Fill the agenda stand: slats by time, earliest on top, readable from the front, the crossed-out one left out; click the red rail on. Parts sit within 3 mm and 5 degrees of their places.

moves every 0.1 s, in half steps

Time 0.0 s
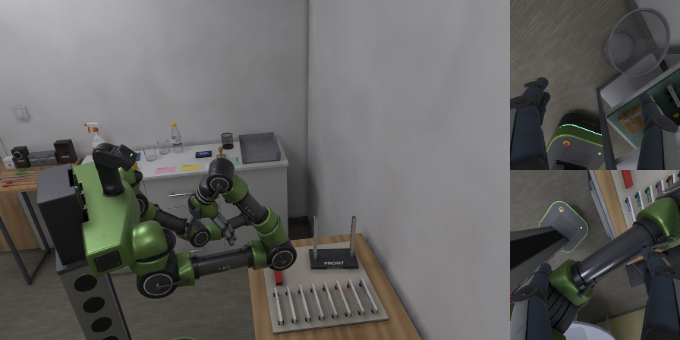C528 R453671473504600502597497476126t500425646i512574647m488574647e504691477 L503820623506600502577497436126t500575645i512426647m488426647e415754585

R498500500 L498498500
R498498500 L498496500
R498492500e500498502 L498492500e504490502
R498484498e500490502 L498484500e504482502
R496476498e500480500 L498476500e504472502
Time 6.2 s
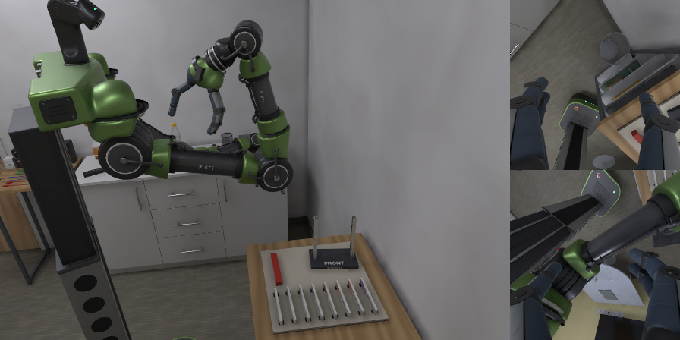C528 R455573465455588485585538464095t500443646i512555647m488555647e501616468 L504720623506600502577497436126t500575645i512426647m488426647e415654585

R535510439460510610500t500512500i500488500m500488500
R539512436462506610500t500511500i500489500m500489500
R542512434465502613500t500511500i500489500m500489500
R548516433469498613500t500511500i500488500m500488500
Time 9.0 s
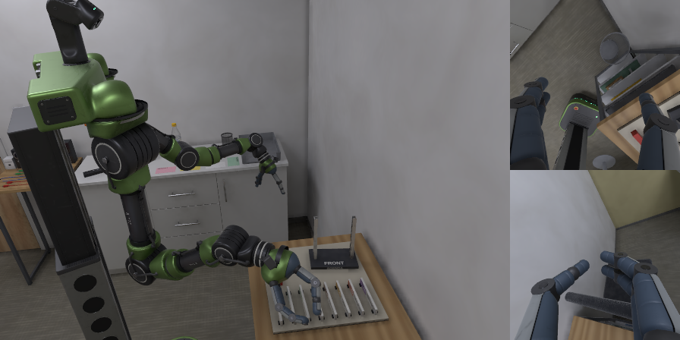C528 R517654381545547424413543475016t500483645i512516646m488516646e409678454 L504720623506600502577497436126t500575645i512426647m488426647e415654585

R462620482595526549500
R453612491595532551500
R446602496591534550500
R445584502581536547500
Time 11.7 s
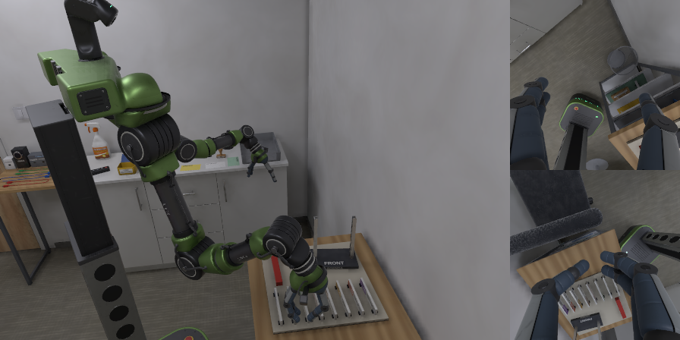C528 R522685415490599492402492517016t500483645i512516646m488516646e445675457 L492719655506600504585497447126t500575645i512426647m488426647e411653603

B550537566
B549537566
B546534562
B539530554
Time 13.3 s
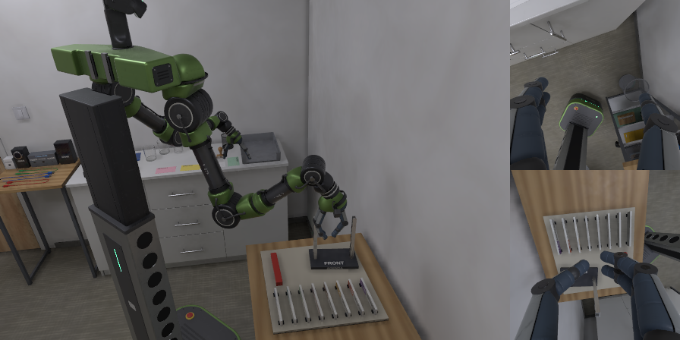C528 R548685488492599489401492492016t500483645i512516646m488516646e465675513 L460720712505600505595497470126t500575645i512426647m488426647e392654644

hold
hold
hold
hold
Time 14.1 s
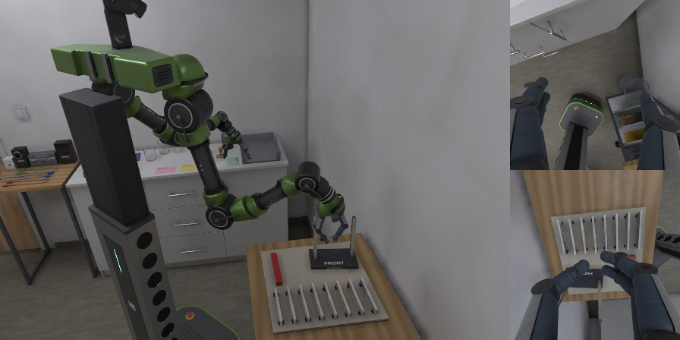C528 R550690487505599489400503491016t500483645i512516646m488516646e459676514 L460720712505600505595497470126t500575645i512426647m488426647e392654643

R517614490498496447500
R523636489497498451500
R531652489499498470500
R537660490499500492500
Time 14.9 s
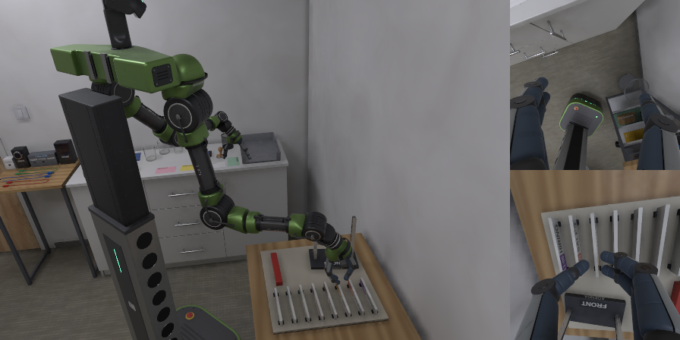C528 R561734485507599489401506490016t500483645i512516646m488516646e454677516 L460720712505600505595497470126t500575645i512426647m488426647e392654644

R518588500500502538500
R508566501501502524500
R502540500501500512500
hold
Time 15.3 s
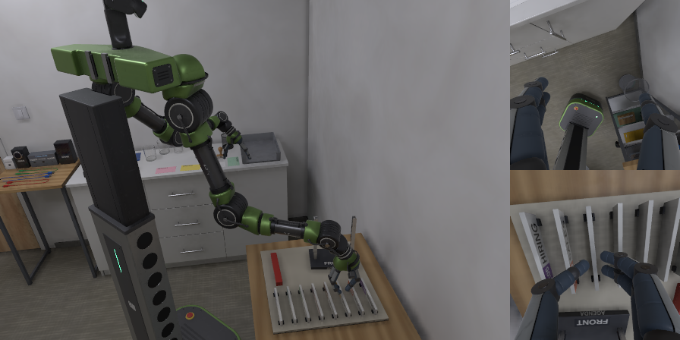C528 R562745485493599489401492491016t500483645i512516646m488516646e466674513 L460720712505600505595497470126t500575645i512426647m488426647e392654643

R498504500
hold
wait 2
R498500504
R497504506
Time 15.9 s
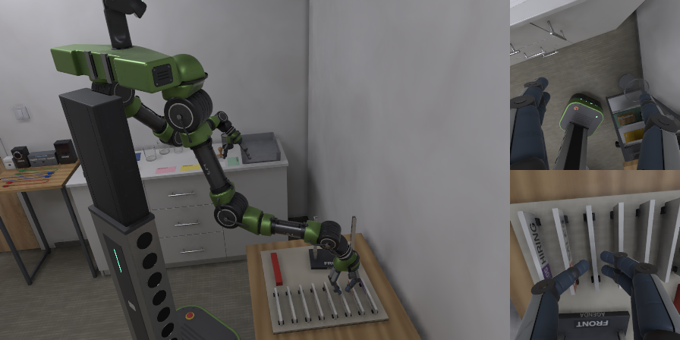C528 R562746485493599489401492491016t500483645i512516646m488516646e467674513 L460720712505600505595497470126t500575645i512426647m488426647e392654643

R497516506
R498526504
R498532502
R498532500
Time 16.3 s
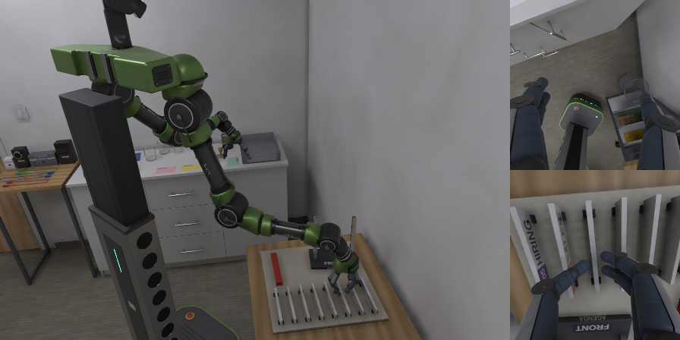C528 R562749486493599489401492491016t500483645i512516646m488516646e467674513 L460720712505600505595497470126t500575645i512426647m488426647e392654643

R498528500
R498520500500500500500
R498512500
hold
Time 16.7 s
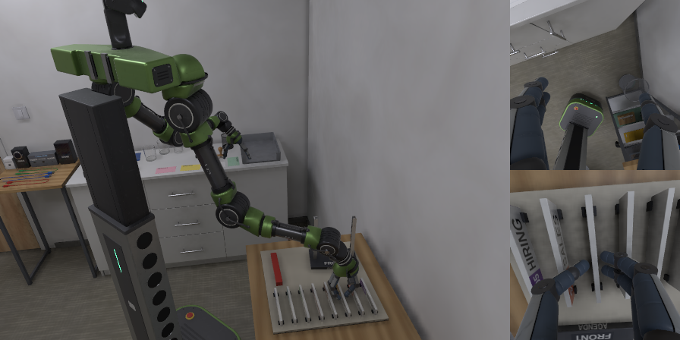C528 R562753486492599489401491491016t500483645i512516646m488516646e468674512 L460720712505600505595497470126t500575645i512426647m488426647e392654643

hold
hold
hold
Rt500504500i500495500m500495500
hold
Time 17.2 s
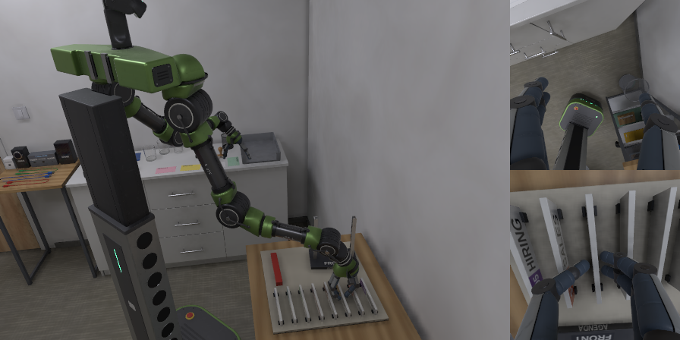C528 R562753486492599489401491491013t500484645i512515647m488515647e468674512 L460720712505600505595497470126t500575645i512426647m488426647e392654643

Rt500504500
Rt500504500i500495500m500495500
Rt500504500i500495500m500495500
Rt500504500i500495500m500495500
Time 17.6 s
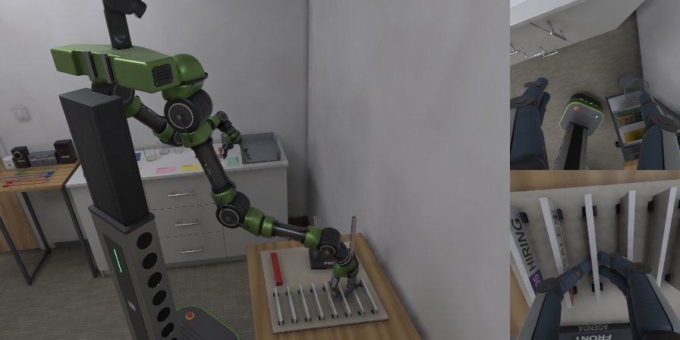C528 R562753486492599489401491491005t500488646i512510647m488510647e468674512 L460720712505600505595497470126t500575645i512426647m488426647e392654643

Rt500503499i500498499m500498499
Rt500508496i500494497m500494497
Rt500514492i500489494m500489494
Rt500515492i500488494m500488494
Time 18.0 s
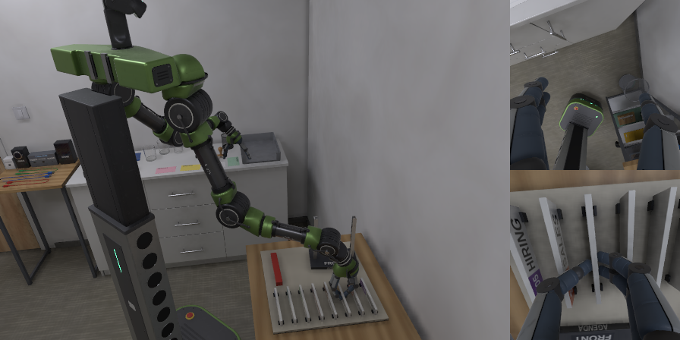C528 R562753486492599489401491491003t500489645i512509646m488509646e468674512 L460720712505600505595497470126t500575645i512426647m488426647e392654643

R498486500t500515493i500488495m500488495
R498466500
R495436506500494496500
R494404517501486488500t500514494
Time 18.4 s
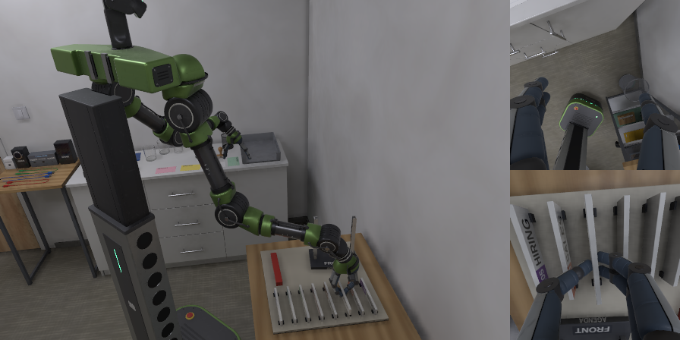C528 R562748486493599489401492490002t500490644i512509646m488509646e467674513 L460720712505600505595497470126t500575645i512426647m488426647e392654643

R488386535503470476500
R484376557502452464500
R480376574498438460500
R480378588494428459500
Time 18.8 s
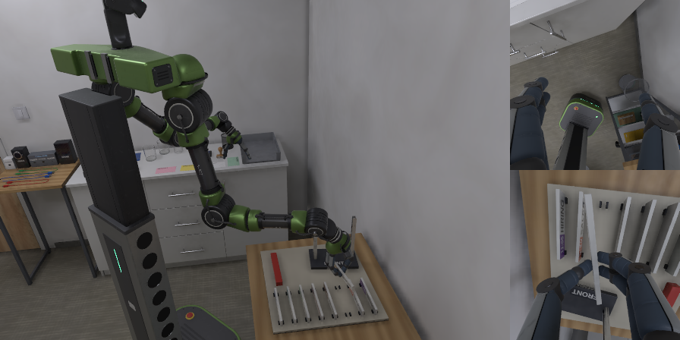C528 R561729495514599490407509466002t500490644i512509646m488509646e455677516 L460720712505600505595497470126t500575645i512426647m488426647e392654643

R481382597492422467500
R485386599487420474500
R489390599484416484500
R495392598481414494500
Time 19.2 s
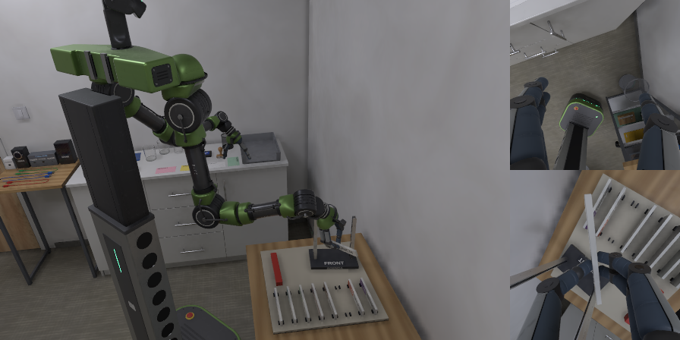C528 R559711510531595492431516429002t500490644i512509646m488509646e446678519 L460720712505600505595497470126t500575645i512426647m488426647e392654644

R502396595477412506500
R508402595474412515500
R510420594475416523500
R512444592477426528500
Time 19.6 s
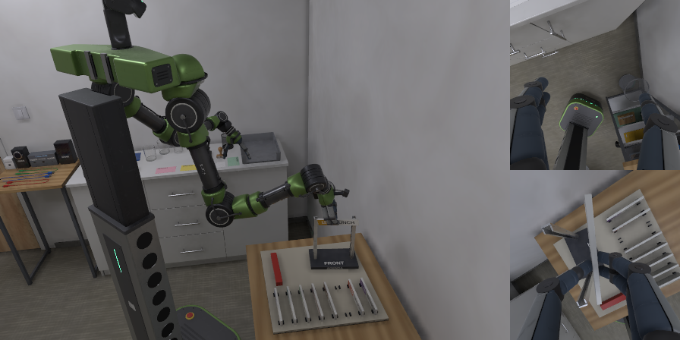C528 R560697525527596493470501405002t500490644i512509646m488509646e458677518 L460720712505600505595497470126t500575645i512426647m488426647e392654644

R511470582483442528500
R509492565487458523500
R503504545492472517500
R499506526
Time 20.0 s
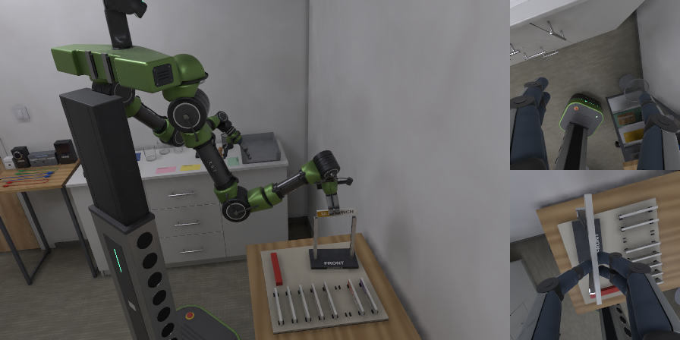C528 R562696535517598491494492401002t500490644i512509646m488509646e471673520 L460720712505600505595497470126t500575645i512426647m488426647e392654643

R499504512
hold
hold
hold
R496502504
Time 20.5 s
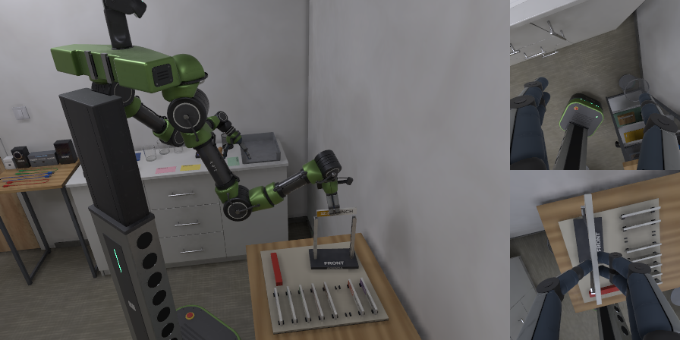C528 R562696536516598491495491400002t500490644i512509646m488509646e472673521 L460720712505600505595497470126t500575645i512426647m488426647e392654643

R493506505500502502500
R493510505
R494512501
R494516499
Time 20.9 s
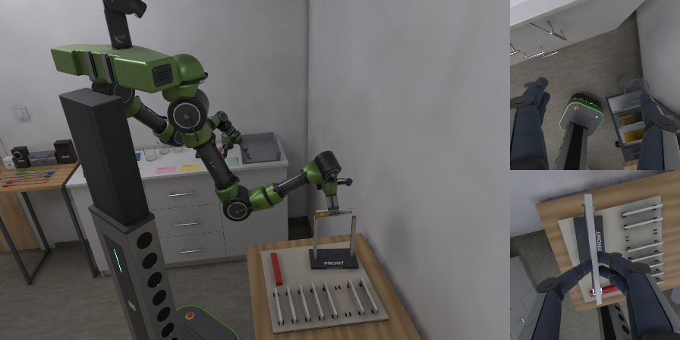C528 R561698537515598491495491401002t500490644i512509646m488509646e471673521 L460720712505600505595497470126t500575645i512426647m488426647e392654643

R494520499
R494524499
R492524499
R494524499500500504500
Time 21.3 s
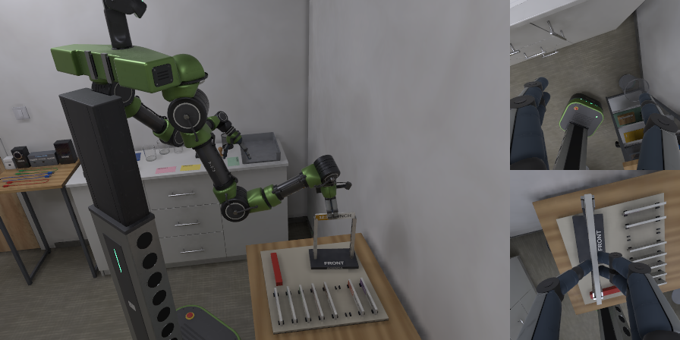C528 R560702537515598491495491401002t500490644i512509646m488509646e470674521 L460720712505600505595497470126t500575645i512426647m488426647e392654643

R498528500499500506500
R500544500501500510500t500513494i500487494m500487494
R500562500
R500586500501500506500
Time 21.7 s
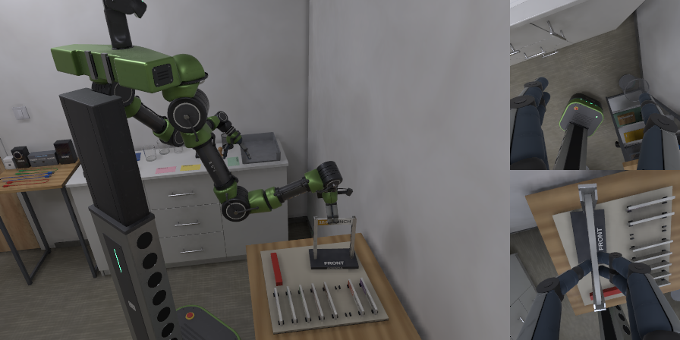C528 R561710537510599491495491401002t500490644i512509646m488509646e470673521 L460720712505600505595497470126t500575645i512426647m488426647e392654643

R498606498
R498624500
R498632500
R498634500
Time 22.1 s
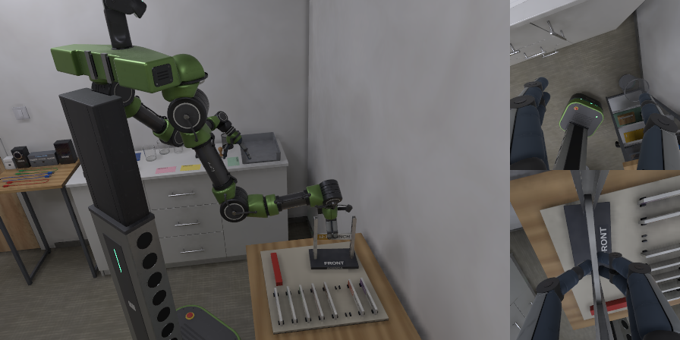C528 R561729537509599491495491401002t500490644i512509646m488509646e469674521 L460720712505600505595497470126t500575645i512426647m488426647e392654643

R496628500
R496614500
R496596500
R498564500
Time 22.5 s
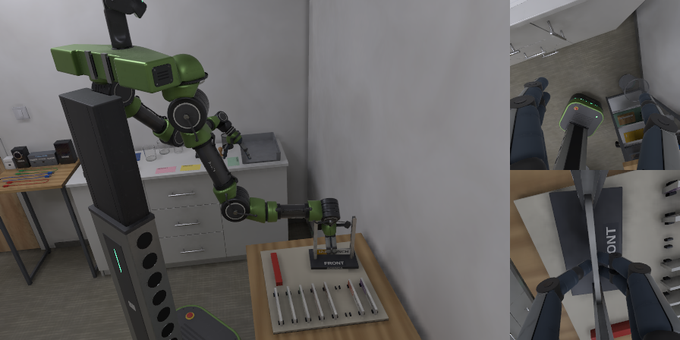C528 R561747537509599491495491401002t500490644i512509646m488509646e470674521 L460720712505600505595497470126t500575645i512426647m488426647e392654643

R498536500
hold
hold
hold
hold
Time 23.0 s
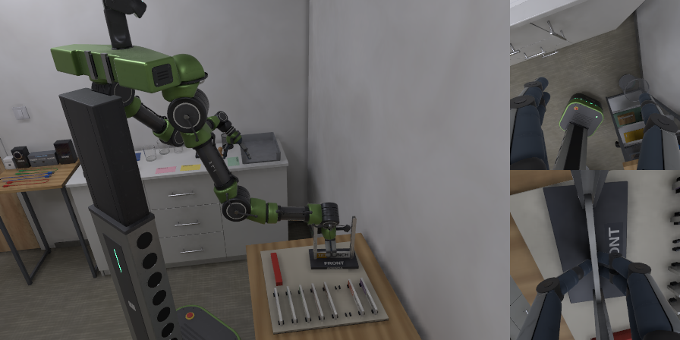C528 R561750537509599491495491401002t500490644i512509646m488509646e471673521 L460720712505600505595497470126t500575645i512426647m488426647e392654643

Rt500507497i500494497m500494497
Rt500499500i500499500m500499500
Rt500498500i500501500m500501500
Rt500497500i500503500m500503500
Rt500497500i500504500m500504500
hold
R498498498i500503500m500503500
R498498498t500498500i500502500m500502500
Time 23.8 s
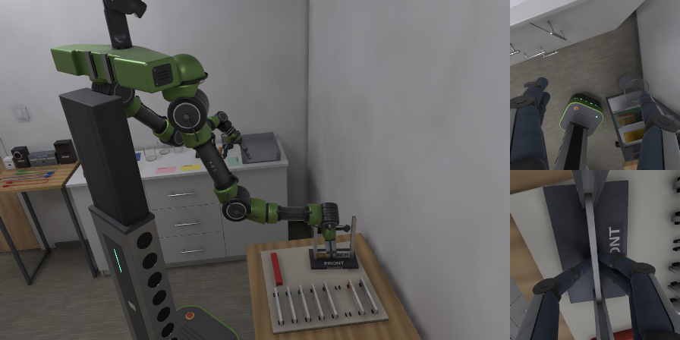C528 R561750537509599491495491400011t500485645i512514646m488514646e471673521 L460720712505600505595497470126t500575645i512426647m488426647e392654643

R498486498i500502500m500502500
R498462500
R498426500t500499501
R498390500
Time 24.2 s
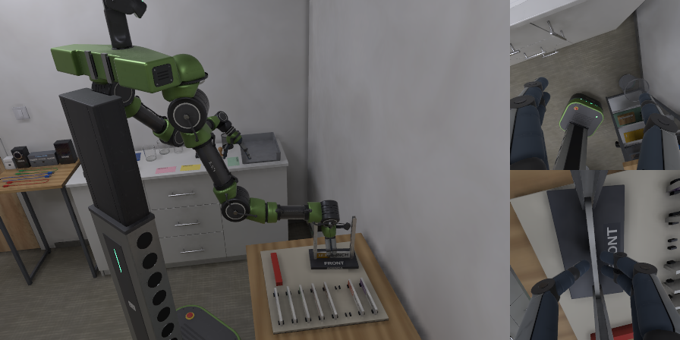C528 R561746537509599491495491400015t500484645i512516646m488516646e470674521 L460720712505600505595497470126t500575645i512426647m488426647e392654643

R494370485503508494500
R486368462506522487500
R471394432511542477500
R454430404516560468500
